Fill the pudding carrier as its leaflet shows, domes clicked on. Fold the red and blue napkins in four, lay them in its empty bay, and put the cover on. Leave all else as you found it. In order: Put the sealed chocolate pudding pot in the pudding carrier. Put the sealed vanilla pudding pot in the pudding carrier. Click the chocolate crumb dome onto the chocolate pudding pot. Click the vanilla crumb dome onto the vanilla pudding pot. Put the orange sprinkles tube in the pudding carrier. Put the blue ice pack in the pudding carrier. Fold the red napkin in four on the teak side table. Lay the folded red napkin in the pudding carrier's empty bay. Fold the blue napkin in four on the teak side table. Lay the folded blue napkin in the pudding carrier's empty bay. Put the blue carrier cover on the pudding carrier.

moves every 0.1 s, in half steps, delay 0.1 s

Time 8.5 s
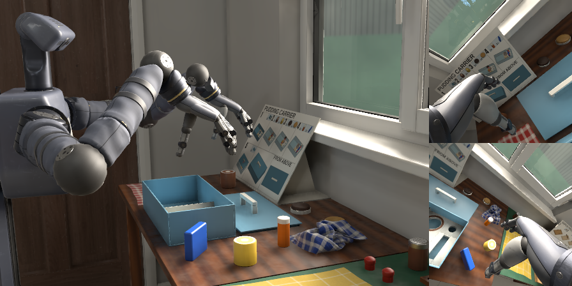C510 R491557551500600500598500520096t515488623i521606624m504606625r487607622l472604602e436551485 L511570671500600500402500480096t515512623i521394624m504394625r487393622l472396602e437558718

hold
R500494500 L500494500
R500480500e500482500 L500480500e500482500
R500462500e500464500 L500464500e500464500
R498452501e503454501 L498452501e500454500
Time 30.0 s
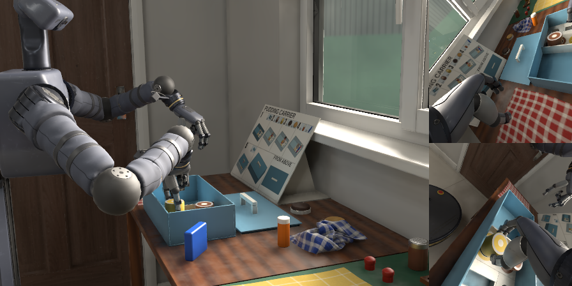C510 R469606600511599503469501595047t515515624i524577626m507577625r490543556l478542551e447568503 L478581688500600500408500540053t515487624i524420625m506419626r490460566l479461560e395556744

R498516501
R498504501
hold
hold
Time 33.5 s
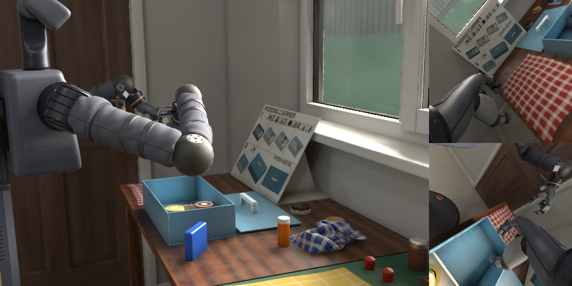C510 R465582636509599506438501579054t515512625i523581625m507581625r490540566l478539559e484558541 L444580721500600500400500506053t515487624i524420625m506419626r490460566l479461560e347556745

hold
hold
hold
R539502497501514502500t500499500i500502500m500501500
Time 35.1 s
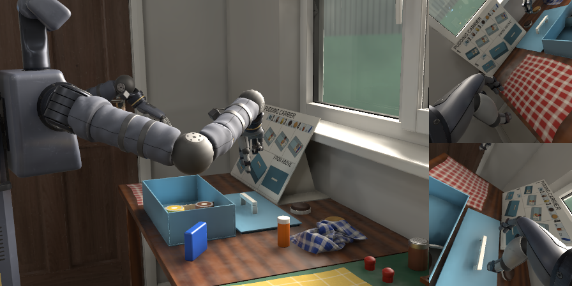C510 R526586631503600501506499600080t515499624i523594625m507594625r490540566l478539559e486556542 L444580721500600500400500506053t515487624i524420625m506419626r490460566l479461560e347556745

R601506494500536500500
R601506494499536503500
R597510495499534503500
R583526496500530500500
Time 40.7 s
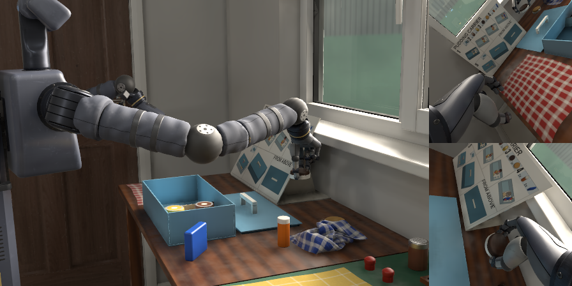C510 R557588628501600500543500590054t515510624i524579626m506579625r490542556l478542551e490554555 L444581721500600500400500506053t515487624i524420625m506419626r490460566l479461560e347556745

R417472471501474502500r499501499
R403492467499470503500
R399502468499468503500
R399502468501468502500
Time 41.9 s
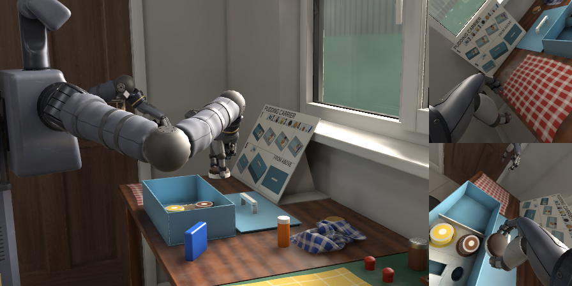C510 R495584608501600500477500597054t515510624i524579626m506579625r489543556l478542551e471548515 L444581721500600500400500506053t515487624i524420625m506419626r490460566l479461560e347556745

R448502484501484502500
hold
hold
hold
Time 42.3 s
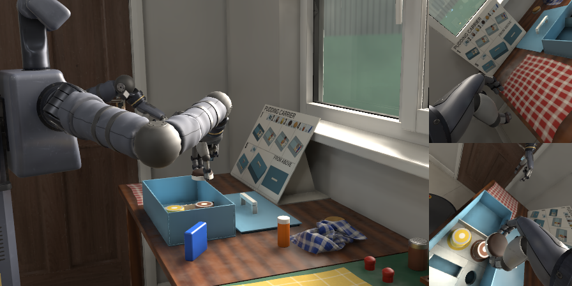C510 R488584606500600500470500595054t515510624i524579626m506579625r489543556l478542551e469546512 L444581721500600500400500506053t515487624i524420625m506419626r490460566l479461560e347556745

R501522502501500502500
R501544504
R502560506501498502500
R504566507
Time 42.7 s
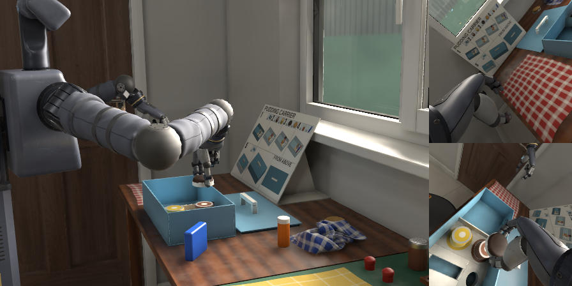C510 R489592607499600500469499595054t515510624i524579626m506579625r489543556l478542551e469548513 L444580721500600500400500506053t515487624i524420625m506419626r490460566l479461560e347556745

R503560503
R500546500
R500534500
R498528501
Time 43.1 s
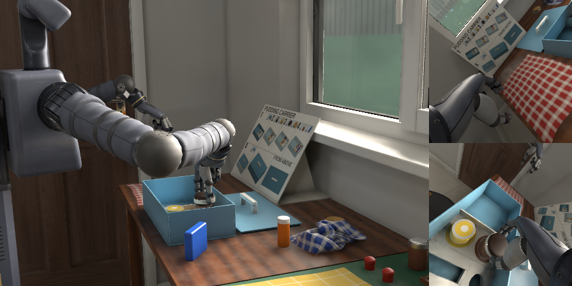C510 R489603608499600500469499595054t515510624i524579626m506579625r489543556l478542551e468552513 L444580721500600500400500506053t515487624i524420625m506419626r490460566l479461560e347556745

R498516501
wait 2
Rt501510499i499495499m500496499
Rt500503500i500498500m500499500
Rt500499500i500501500m500501500
Rt500498500i500502500m500502500
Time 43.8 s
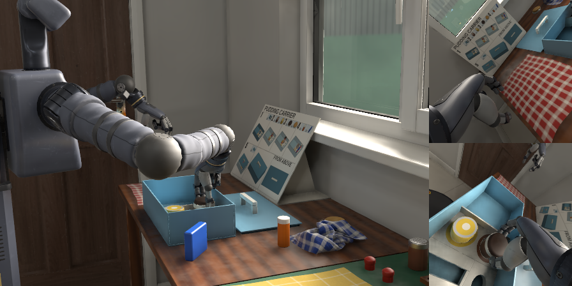C510 R489605608499600500469499595057t515508624i524581625m506580625r489543556l478542551e468552513 L444580721500600500400500506053t515487624i524420625m506419626r490460566l479461560e347556745

Rt500497500i500503500m500503500
Rt500496500i500504500m500504500
Rt500497500i500505500m500505500r500500501l500500501
Rt500501500m500504500r500500503l501498503
R500496500r500499504l500499503
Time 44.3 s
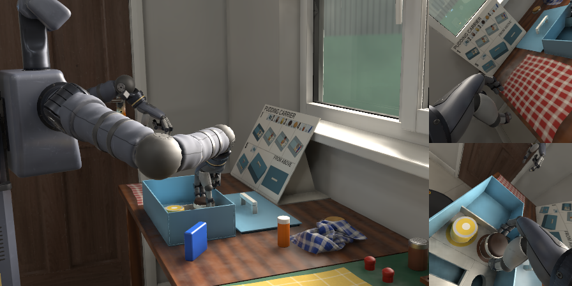C510 R489605608499600500469499595065t515505624i524586625m506585625r490542557l478541552e468552513 L444580721500600500400500506053t515487624i524420625m506419626r490460566l479461560e347556745

R500476500r500498506l501498505
R503458495r500500504l500499503
R508460472r500501504l500500503
R514474453r500500502l500500502
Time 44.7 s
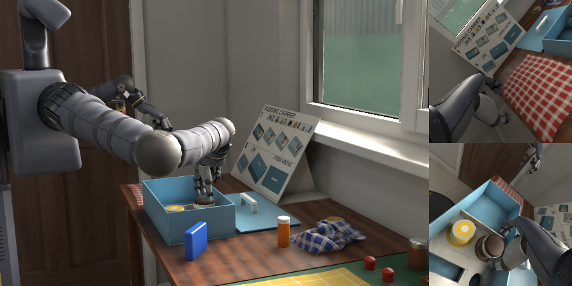C510 R490599605499600500469499595064t515507624i524586625m506586625r490542563l478540557e467549512 L444581721500600500400500506053t515487624i524420625m506419626r490460566l479461560e347556745

R515496451499500498500r500500502
R513512462l501500501
R506522481r500499501l501500501
R503524495
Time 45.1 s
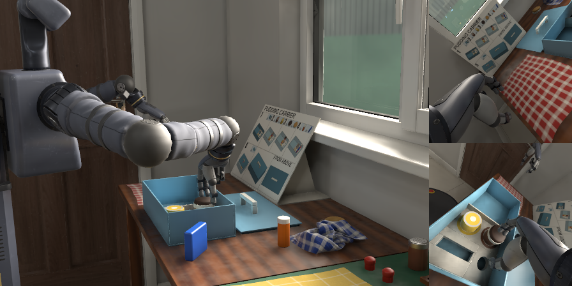C510 R492599598500600501469499595064t515507624i524586625m506586625r490541565l478540559e464544507 L444580721500600500400500506053t515487624i524420625m506419626r490460566l479461560e347556745

R499530498m500501500r500499501
R501536497
R501536497m501502501
hold
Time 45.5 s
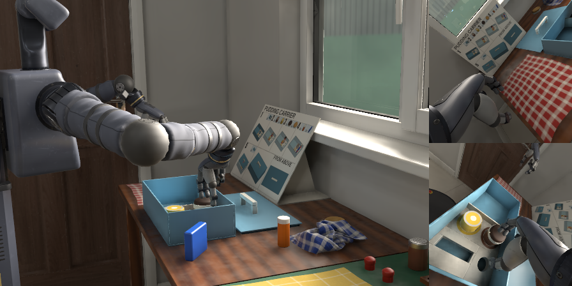C510 R492600598500600504469496595063t515507624i524585625m506585624r490540566l479539559e464544507 L443580721500600500400500506053t515487624i524420625m506419626r490460566l479461560e347556745

Rm500503502
R501534496i499502501
R501530496t500497500i499505501m500507502
R501510496i499507501m500509502
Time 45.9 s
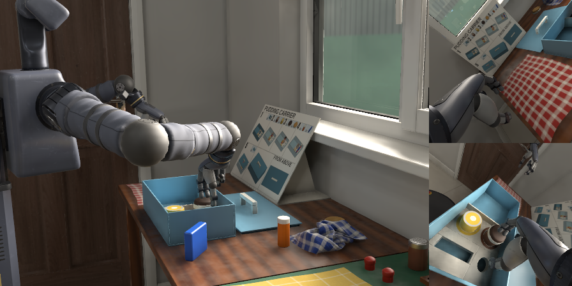C510 R492600598499600505469495595064t515507624i524586625m506585624r490540566l479539559e463544507 L443580721500600500400500506053t515487624i524420625m506419626r490460566l479461560e347556745

R501490502491500497500t500497500i499507501m500509502
R491484524496500487500i499506500m500508502
R480486542503500476500i500500499m500503500
R478502541504500475500i500498499m500497499
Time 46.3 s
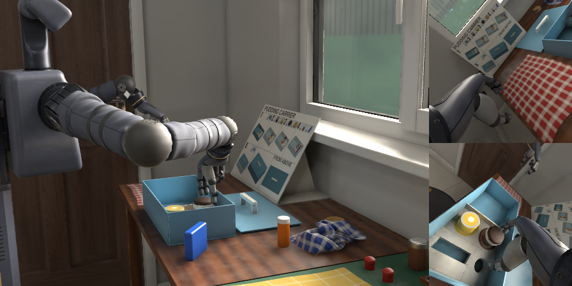C510 R491598602508600503469499595074t515504624i523592626m506594626r490540566l479539559e464544507 L444581721500600500400500506053t515487624i524420625m506419626r490460566l479461560e347556745

R484520528504500482500i501497500
R494536515503500491500
R499542504m500499500
R500528500m500499500
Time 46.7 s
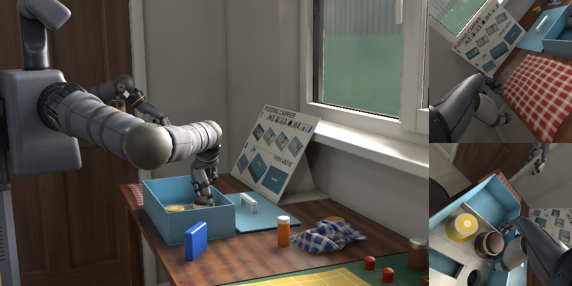C510 R489604606516598505469500595072t515504624i524590625m506591625r490540566l479539559e464546508 L444580721500600500400500506053t515487624i524420625m506419626r490460566l479461560e347556745

hold
hold
Rt500505500i500496500m500496500
Rt500506500i500495500m500495500
Rt500506500m500495500
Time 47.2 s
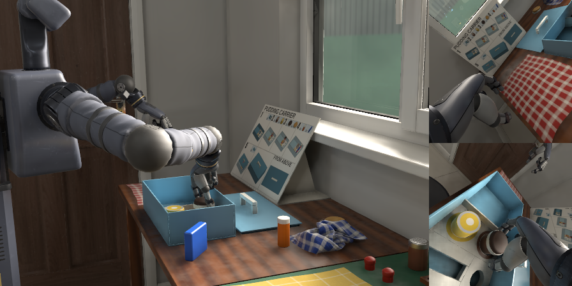C510 R489605606516598505469500595067t515506624i524588625m506588625r490540566l479539559e464547508 L444580721500600500400500506053t515487624i524420625m506419626r490460566l479461560e347556745

Rt500505500i500501500m500495500
Rt500505500m500495500
Rt500504500m500495500
Rt500504500m500501500
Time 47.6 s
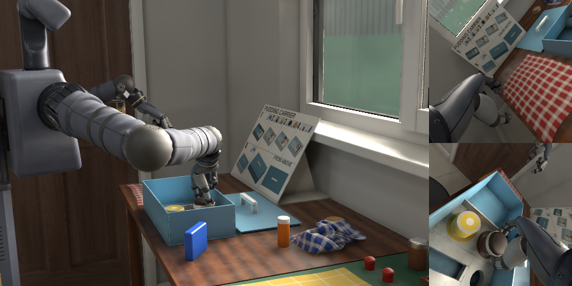C510 R489605606516598505469500595058t515513624i524587625m506583626r490540566l479539559e464547508 L444580721500600500400500506053t515487624i524420625m506419626r490460566l479461560e347556745

Rt500503500i499498500m500498499
Rt500507500i499496500m500496499r500500498l500500498
Rt500510499i499494500m500493499r500500497
Rl501500497
R500492500t501511499i500495500m500492499r500500497
R500482500i500495500r500500497l501501498
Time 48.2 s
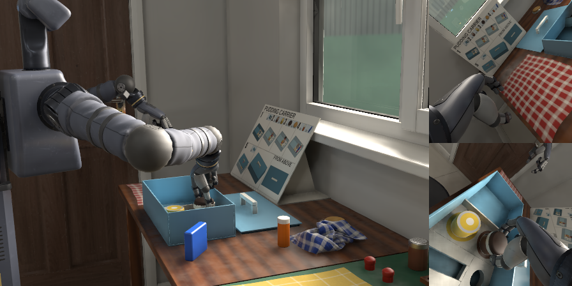C510 R489605606516598505469500595054t515514624i523585626m506582625r490540563l479539557e464547508 L444580721500600500400500506053t515487624i524420625m506419626r490460566l479461560e347556745

R500476500m500492499l500500498
R500478500t500511499r500500497l500500498
R500486500
Rr500501497l500501498
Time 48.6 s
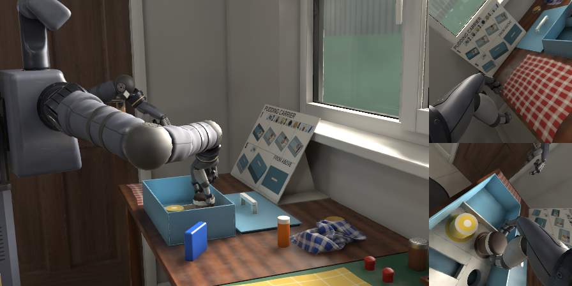C510 R489601606517598505469500595054t516514624i524584626m506582625r490540560l479540554e464545508 L444580721500600500400500506053t515487624i524420625m506419626r490460566l479461560e347556745

hold
hold
R500508500r500501499l500501498
R500518500
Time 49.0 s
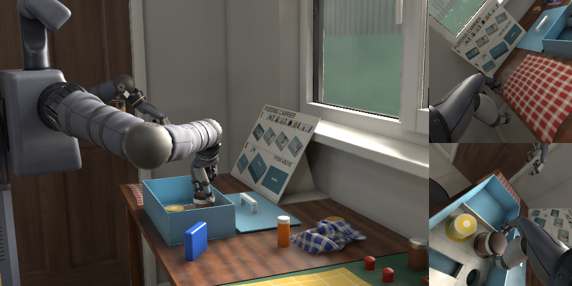C510 R489601606517598505469500595054t516514624i524584626m506582625r490541557l478541552e464546508 L444580721500600500400500506053t515487624i524420625m506419626r490460566l479461560e347556745

R500522500
R500520500t500509499i500497500m500495499r500501499
Rt500503500i500499500m500498500r499500500
R498502501t500499500i500501500m500501500r500499500l500500501
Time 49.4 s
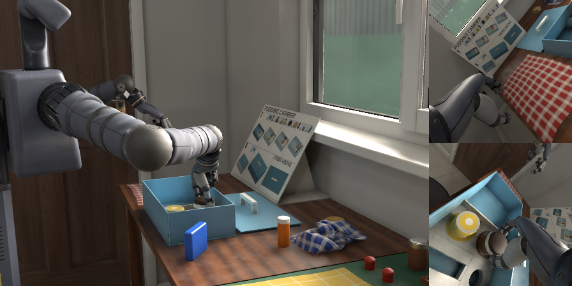C510 R489605606516598506469500595054t516514624i524584626m506582625r490542556l478542551e464547508 L444580721500600500400500506053t515487624i524420625m506419626r490460566l479461560e347556745

Rt500498500i500502500m500502500
Rt500497500i500503500m500503500
Rt500496500i500504500m500504500
Rt500496500i500501500r500500501
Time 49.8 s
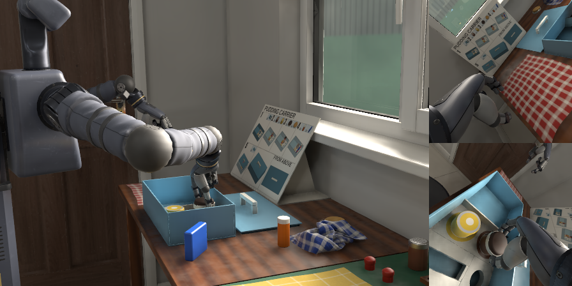C510 R489605606516598505469500595060t516511625i524587626m506585626r490541557l478542552e464547508 L444580721500600500400500506053t515487624i524420625m506419626r490460566l479461560e347556745

Rt500497500i500499500r500500503l500500502
R499496498r500499503l501498505
R499468498r500499507l501499503
R502438499500502500500t500495500i500504500m500504500
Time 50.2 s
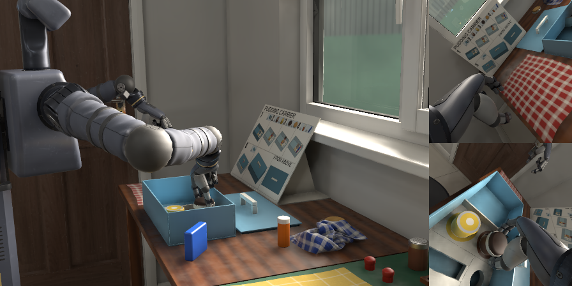C510 R489604606516599505469500595065t515507625i524587626m506587626r490540560l478540555e464546508 L444581721500600500400500506053t515487624i524420625m506419626r490460566l479461560e347556745

R508426499500504500500t500492500i500508500m500507500l501499503
R518430498500508500500i500507500r500500502
R532452496501520502500
R543478496503532503500l500500502
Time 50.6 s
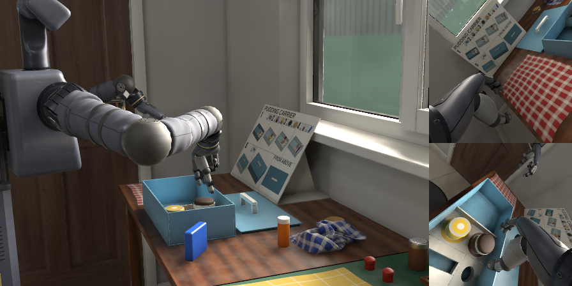C510 R492589606517598505474500597079t515500625i524594626m506593626r490540565l479539558e464543507 L444580721500600500400500506053t515487624i524420625m506419626r490460566l479461560e347556745

R551494496503536503500
R554500492503538503500e503494503
R554500492503538501500
R555500494503536501500
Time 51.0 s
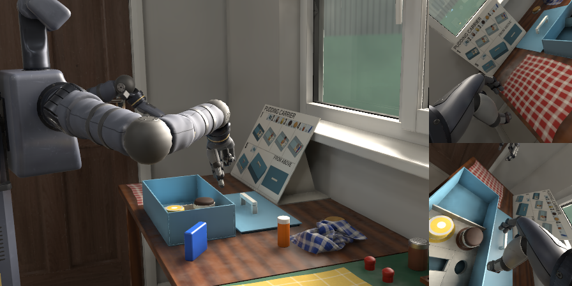C510 R503588604515599503501497600080t515499625i524594626m506594626r490540566l479539559e464542507 L444581721500600500400500506053t515487624i524420625m506419626r490460566l479461560e347556745

R553500495503536501500
R554500492503538501500
R554500492503538503500
R553500495503536503500
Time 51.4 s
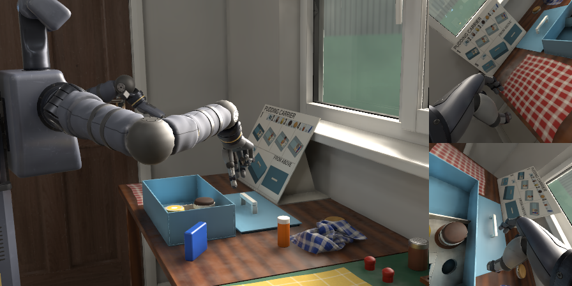C510 R515588603514599500529496596080t515499625i524594626m506594626r490540566l479539559e466544509 L444580721500600500400500506053t515487624i524420625m506419626r490460566l479461560e347556745

R553500495501536502500
R555498494501536502500
R554498492503536501500
R554500492503538501500
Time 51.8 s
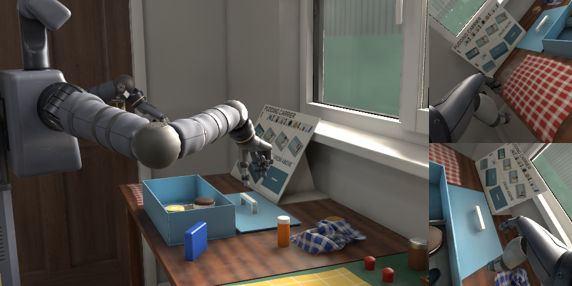C510 R527588601511599499554495584080t515499625i524594626m506594626r490540566l479539559e469547513 L444580721500600500400500506053t515487624i524420625m506419626r490460566l479461560e347556745

R554500492503538501500
R555500494503536501500
R555500494501536502500
R552500493501536502500
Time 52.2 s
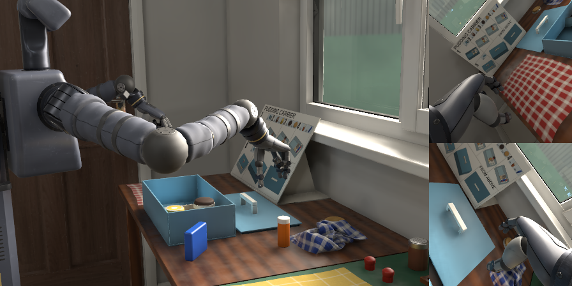C510 R539588600509600498575495566080t515499625i524594626m506594626r490540566l479539559e473551519 L444580721500600500400500506053t515487624i524420625m506419626r490460566l479461560e347556745

R552498493503536501500
R554500492503538501500
R555500494503538501500
R555500494501536502500
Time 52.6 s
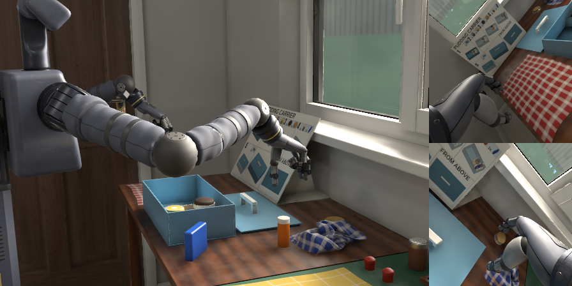C510 R550588598506600498590496542080t515499625i524594626m506594626r490540566l479539559e478555526 L444580721500600500400500506053t515487624i524420625m506419626r490460566l479461560e347556745

R554498492501536502500
R554500492503536501500e523502543
R554500492503536501500e524498547
R554500492503536501500
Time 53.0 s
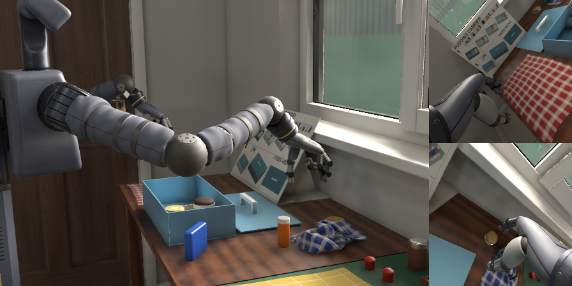C510 R562588597503600498599497516080t515499625i524594626m506594626r490540566l479539559e483556536 L444580721500600500400500506053t515487624i524420625m506419626r490460566l479461560e347556745

R551502494503538501500
R547506495501536502500
R543518496501532502500
R539532496501528502500
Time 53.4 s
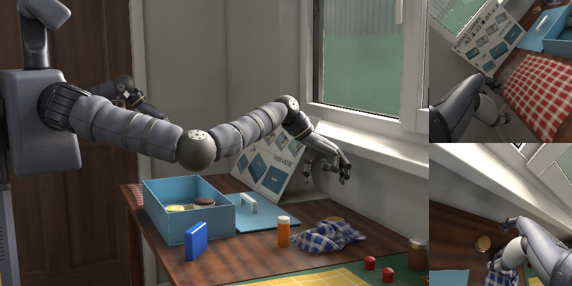C510 R573589595501600499599499489080t515499625i524594626m506594626r490540566l479539559e487556548 L444581721500600500400500506053t515487624i524420625m506419626r490460566l479461560e347556745

R526554496500516500500
R514576497500506500500
R506582498
R502572499
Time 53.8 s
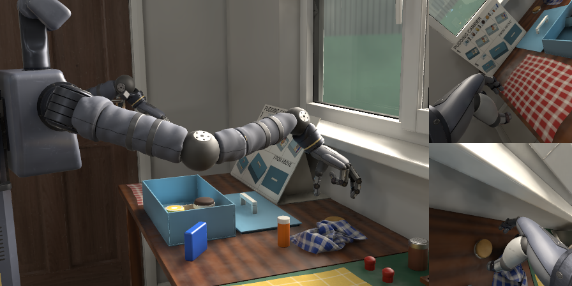C510 R578602595499600500598501479080t515499625i524594626m506594626r490540566l479539559e487560554 L444580721500600500400500506053t515487624i524420625m506419626r490460566l479461560e347556745

R500542500
R498514501
hold
hold
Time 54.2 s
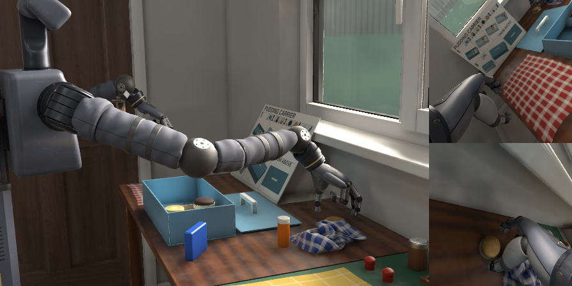C510 R578610595500600500598500479080t515499625i524594626m506594626r490540566l479539559e487563554 L444580721500600500400500506053t515487624i524420625m506419626r490460566l479461560e347556745

R498516501
R499534503
R499542503
R500536500
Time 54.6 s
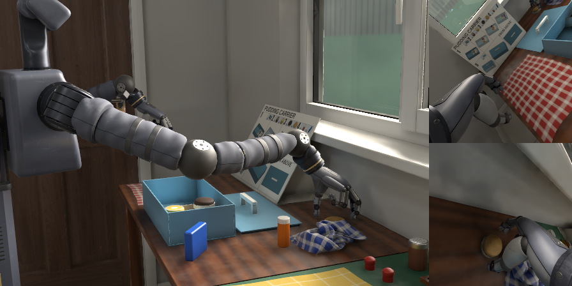C510 R578615595499600500598500479080t515499625i524594626m506594626r490540566l479539559e486565555 L444580721500600500400500506053t515487624i524420625m506419626r490460566l479461560e347556745

R500522500
hold
hold
Rt500504500i500497500m500496500
